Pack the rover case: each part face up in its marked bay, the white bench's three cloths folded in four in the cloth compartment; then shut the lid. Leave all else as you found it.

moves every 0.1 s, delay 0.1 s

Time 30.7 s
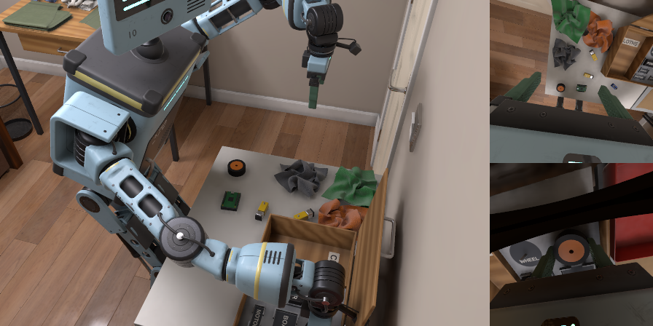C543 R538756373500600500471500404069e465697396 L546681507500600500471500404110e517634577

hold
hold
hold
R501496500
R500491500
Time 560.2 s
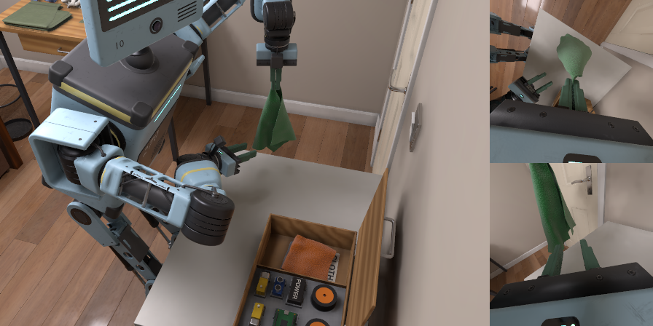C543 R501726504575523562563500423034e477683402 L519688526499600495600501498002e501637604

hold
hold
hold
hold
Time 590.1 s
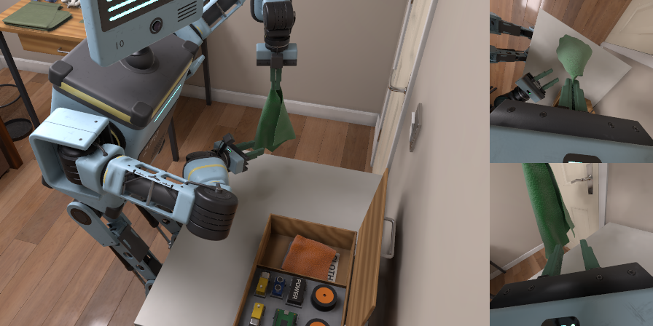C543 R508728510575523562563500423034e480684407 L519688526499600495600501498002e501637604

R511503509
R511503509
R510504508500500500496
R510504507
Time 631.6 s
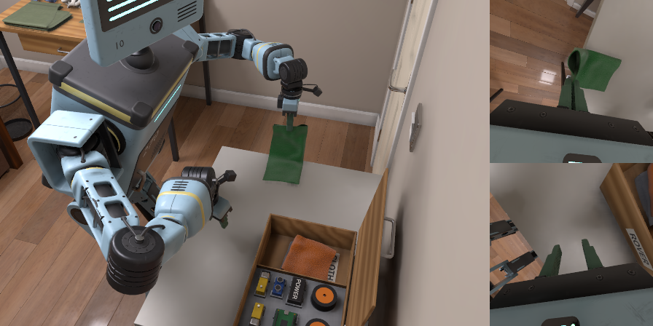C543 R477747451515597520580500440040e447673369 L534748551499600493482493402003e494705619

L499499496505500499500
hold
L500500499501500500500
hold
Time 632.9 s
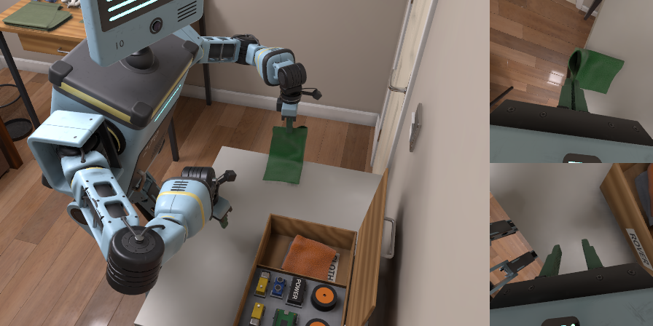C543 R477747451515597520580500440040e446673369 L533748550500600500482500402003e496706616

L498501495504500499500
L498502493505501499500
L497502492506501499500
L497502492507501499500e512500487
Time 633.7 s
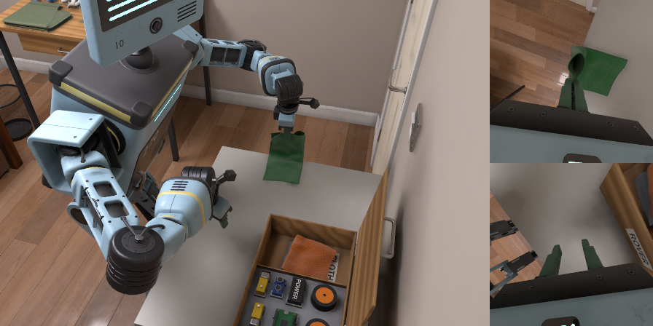C543 R477747451515597520580500440040e446673369 L531749544503599515481516403003e503707607

L498502491506501499500e510499486
R500499500 L498502491506500499500e510498486
L497504492505500499500e509498487
L498504492505500499500e508498488
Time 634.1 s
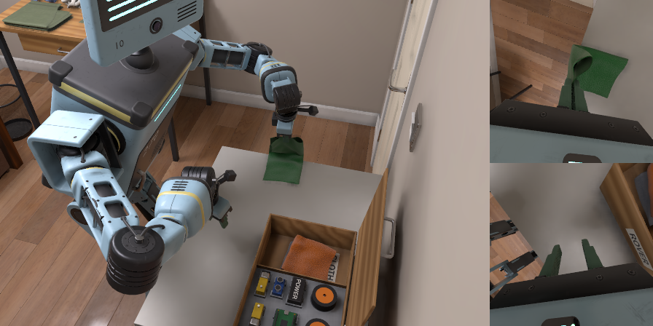C543 R477747451515597520580500440040e447674369 L530751540505596526481526406003e508706599

L498505492504500499500e507498488
L498506492504500499500e506499489
L498506492504500499500e506499489
L499506493504501499500e506498489
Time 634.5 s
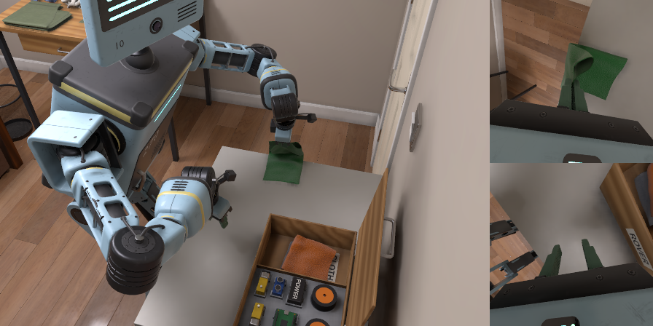C543 R477747451515597520580500440040e446673369 L529753536507594532481533408003e511706594

L499506493503500500500e506498489
L499506492503500500500e506498488
L498506492504500499500e506498487
L498506492504500499500e506497487
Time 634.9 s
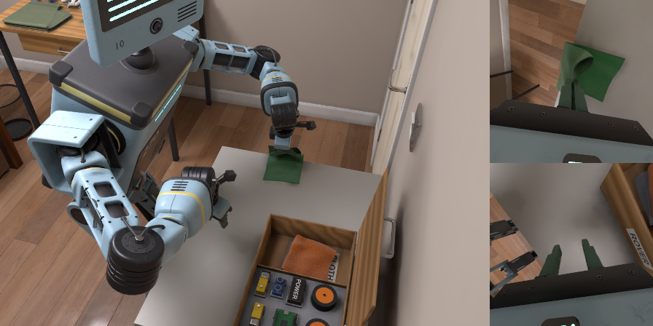C543 R477747451515597520580500440040e447673369 L528756533508592537481538410003e514705588

L498507492503500500500e505498488
L499507493502500499500e504498489
L499507493502500499500e504498490
L498507493e504498490
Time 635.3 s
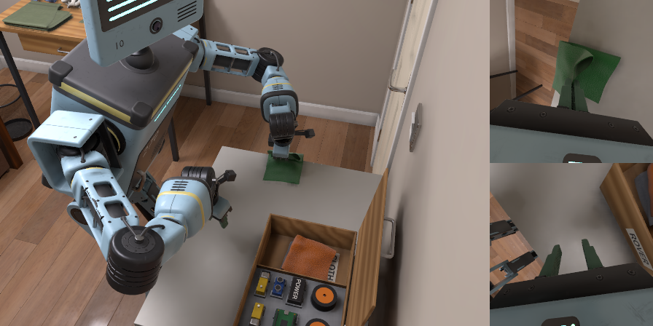C543 R477747451515597520580500440040e446673369 L528759530509591541482542411003e516704583

L498508493501500500500e504498490
L499507493502500500500e503498490
L499507493e503498489
L499508493501500500500e503497490
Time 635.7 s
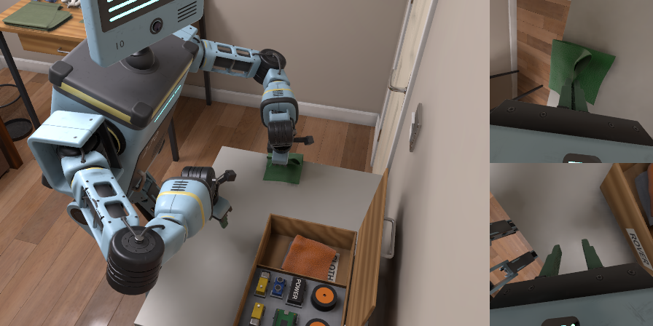C543 R477747451515597520580500440040e446673369 L527762527509589544482545412003e517703579

L498508494501500500500e503498490
L499506494501500499500e503497490
L499505495e503496492
L499503497e503495494
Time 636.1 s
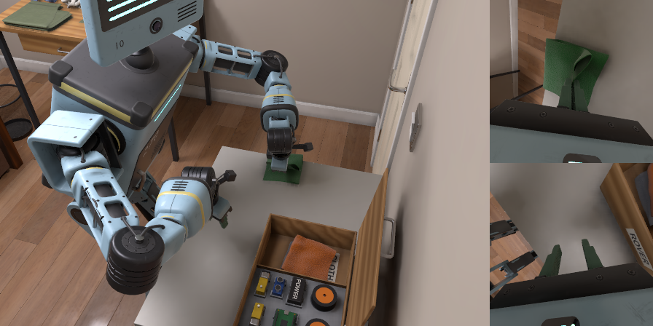C543 R477747451515597520580500440040e446673369 L526765524510589545482546413003e518701575

Le503494497
L500500500
L500500500501500500500
hold
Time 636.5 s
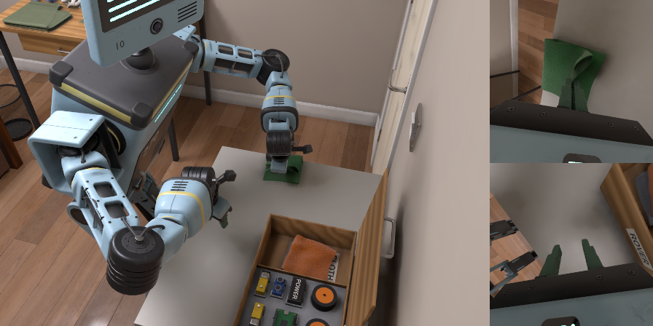C543 R477747451515597520580500440040e447674369 L526766524510589545482546413003e519700574

hold
hold
L500500499e501494498
L500501498e502492496
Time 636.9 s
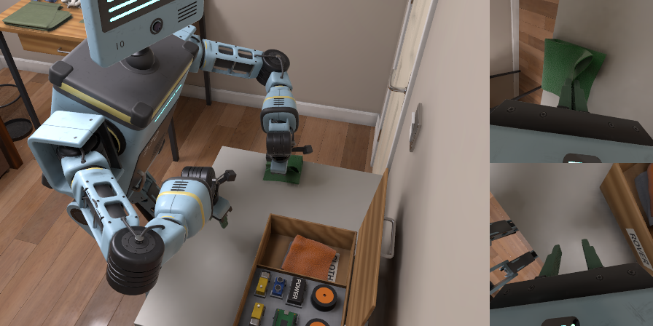C543 R477747451515597520580500440040e447674369 L526766524510588546482547414003e519700574

L500503496e503493495
L499505496e503496494
L499503495e502496494
L499504495500499501500e502496493
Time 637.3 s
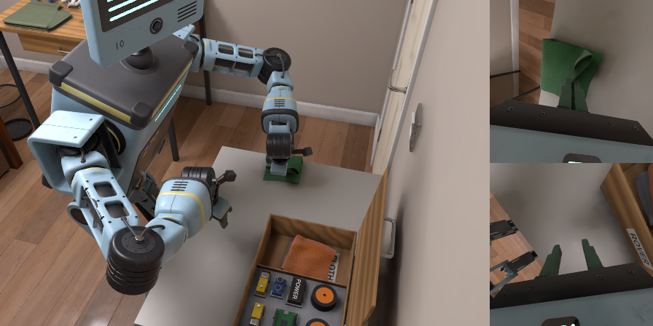C543 R477747451515597520580500440040e447673369 L526767522510588546482547414003e521697571

L499505495e502496493
L499504495e501496493
L499504495e501498494
L499505496
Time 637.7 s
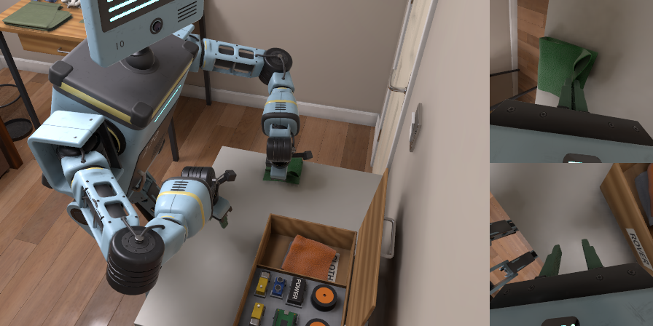C543 R477747451515597520580500440040e446673369 L526769520509588546482547413003e521695567

L499504497
L500501498
hold
L500501500
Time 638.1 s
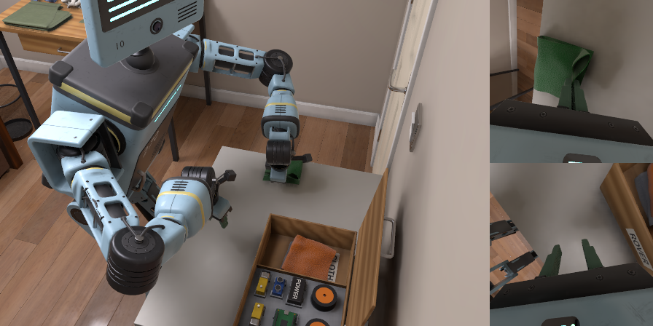C543 R477747451515597520580500440040e447674369 L525770519509588546482547413003e521696566

hold
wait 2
L499501500
L499502500500500499500
L500502500
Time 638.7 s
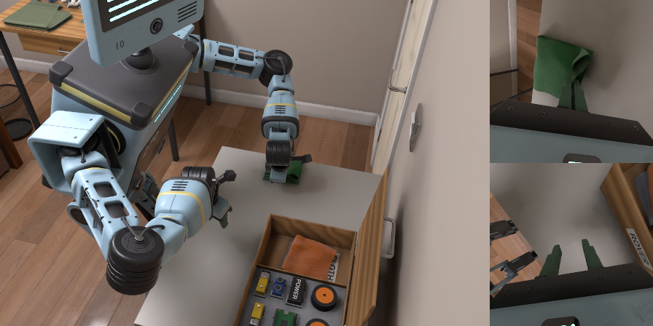C543 R477747451515597520580500440040e447674369 L525771519509588546483547413003e521696566

L500502500
L500502500
L500502500
hold
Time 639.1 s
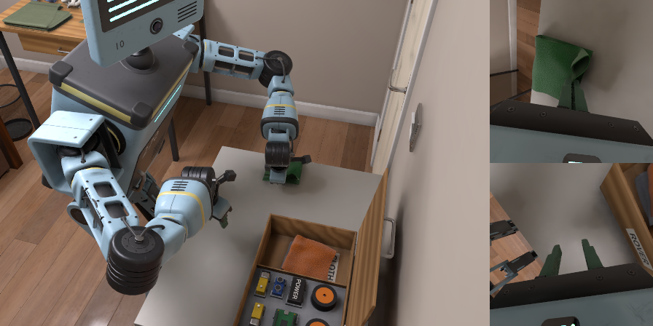C543 R477747451515597520580500440040e447674369 L525772519510588546483547413003e521697566

L500502500
hold
hold
L500501501
L500502501
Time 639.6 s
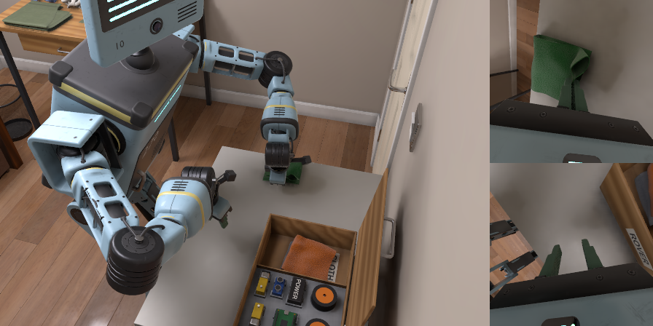C543 R477747451515597520580500440040e447674369 L525772519510588546483547413003e521697566

L500502500
L500500500
hold
hold
hold
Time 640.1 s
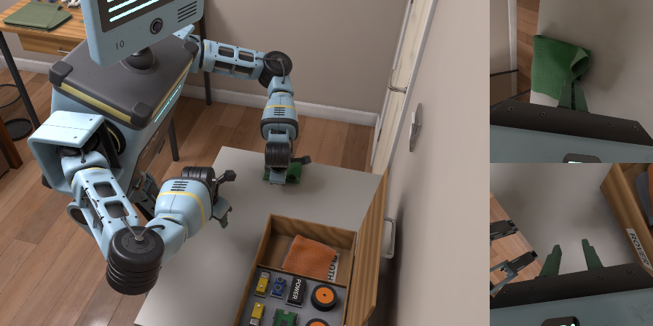C543 R477747451515597520580500440040e447674369 L525772519510588546483547413003e521697566

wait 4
L501501500
L501501501
L500501503
L501501505
L501501507
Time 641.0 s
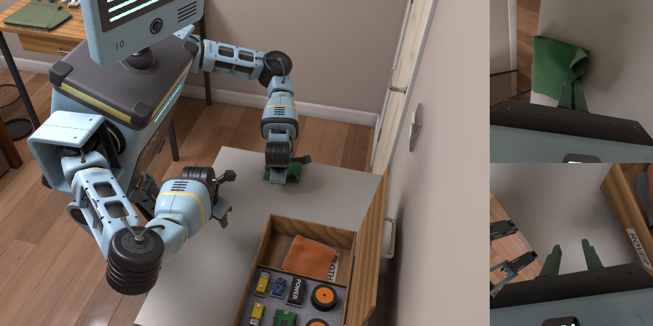C543 R477747451515597520580500440040e447674369 L525772520510588546483547413003e521697567

L501501508
L502501508
L502501508
L502501508
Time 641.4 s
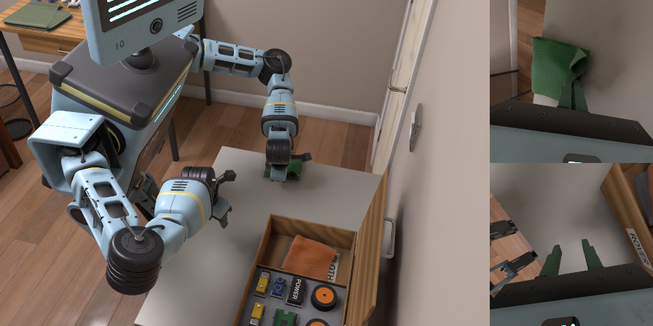C543 R477747451515597520580500440040e447674369 L526772523510588546483547413003e521697570

L502501507
L501501506
L501501505
L501501504
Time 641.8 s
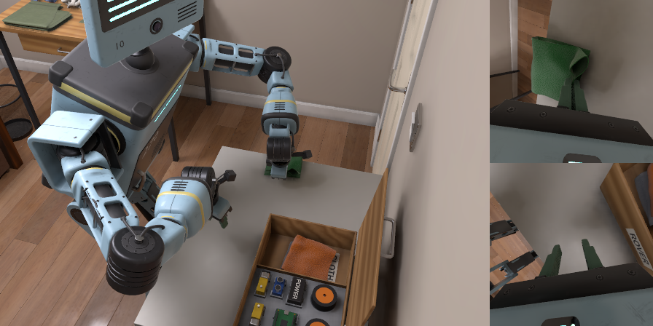C543 R477747451515597520580500440040e447674369 L527772526510588546483547413003e520696573

hold
hold
hold
L500500500500500500511
L500499500
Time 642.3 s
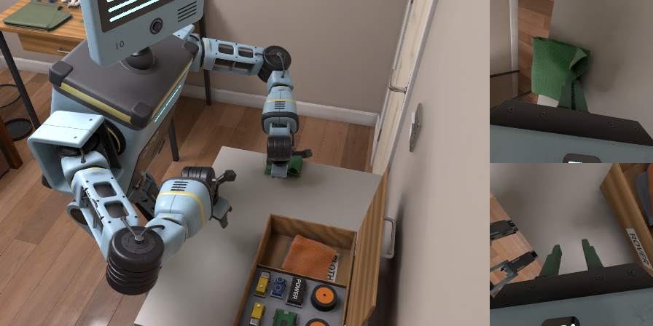C543 R477747451515597520580500440040e447674369 L527772526510588546483547414004e520696573

L500497498
L499497496499499501500
L499497494
L498497492
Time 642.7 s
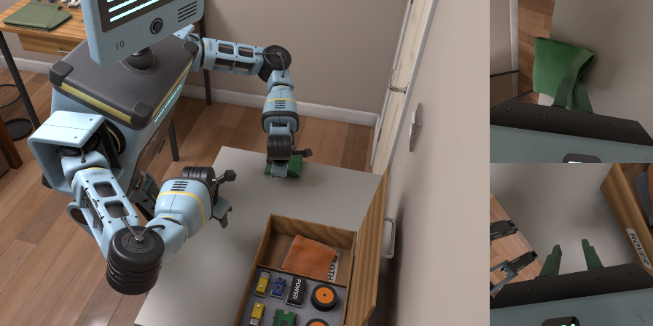C543 R477747451515597520580500440040e447674369 L527771525509589546483546413014e521696573

L498497489
L498496487499500500503
L498492488496500501500
L498488491492500501513
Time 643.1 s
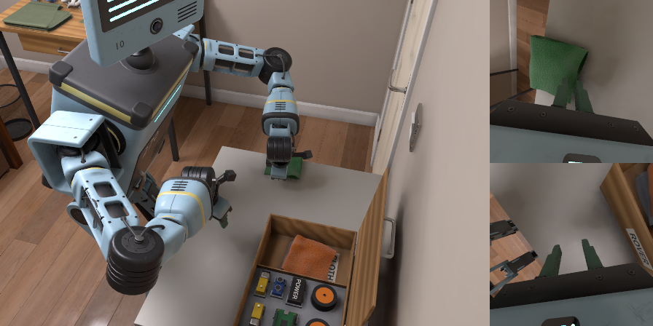C543 R477747451515597520580500440040e447674369 L526769520508589544483545412017e521696570

L499486498488500502500
L501486503486500503500e497489532
L502488509485500503500
L502489512484500503500
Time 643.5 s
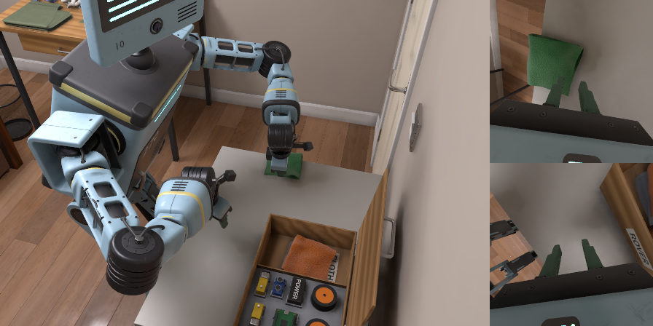C543 R477747451515597520580500440040e446674369 L526763520505596527482528406030e520692582

L502490514484500503500
L503490514485500503500
L503490513485500503500
L503490513484500503500
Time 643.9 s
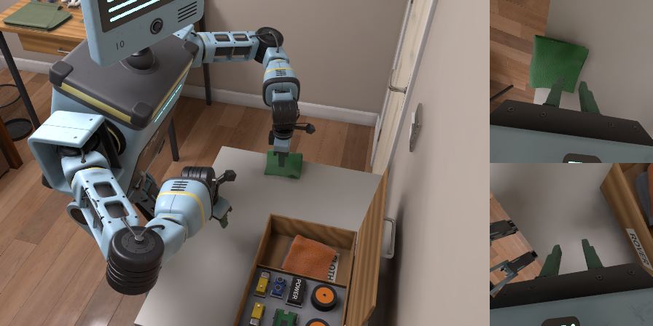C543 R477747451515597520580500440040e446674369 L527759526501600504481504402030e513690601

L502491514484500503500
L502493514485500503526
L502497514485501503500
L503501514484500503500
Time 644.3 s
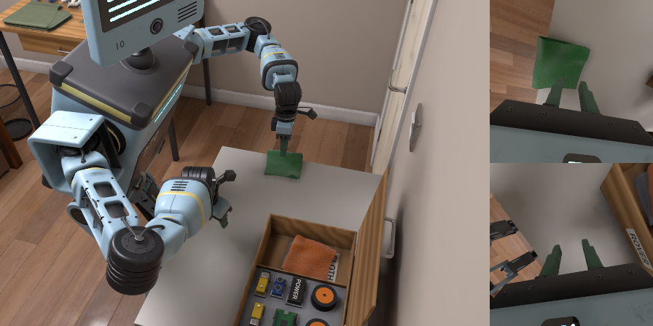C543 R477747451515597520580500440040e446674369 L528755532496598480481479404042e502689616

L503503514484500503500
L503503514484500503500
L503503514484500503500
L503503515485500503500
